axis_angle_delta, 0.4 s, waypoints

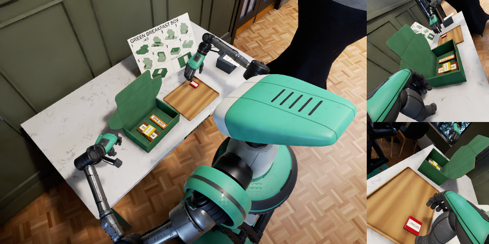R 520 -405 870, 0 2 -100, 8 100 2, 73, tips 15 3 124, 21 90 125, 4 90 125, -13 91 122, -27 92 108. L 504 220 941, 7 -15 -99, -40 90 -17, 30, tips 15 -25 124, 21 -70 125, 4 -69 125, -13 -70 121, -28 -72 109. Base. Camera 28 409 1864, 30 -44 -85, -80 -60 3

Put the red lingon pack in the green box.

right position: 0.2 -0.2 -5.2; rotation: 0.04 0.15 0.99 0.5; gripper: 5.9; thumb: 0.0 0.6 0.0; index: 0.0 -0.7 0.0; middle: 0.0 -0.6 0.0; ring: 0.0 -0.7 -0.1; little: 0.0 -0.6 0.1
left position: 0.0 0.0 0.0; gripper: 2.9; thumb: 0.0 0.0 0.0; index: 0.0 0.0 0.0; middle: 0.0 0.0 0.0; ring: 0.0 0.0 0.0
base: 0.0 0.0 0.0
